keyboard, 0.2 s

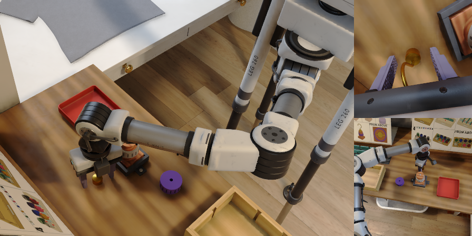R -89 926 547, 0 100 0, 88 0 48, 58. Base. Camera 1784, 9 77 63, 99 -12 0

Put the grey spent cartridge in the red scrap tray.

> r13 z20
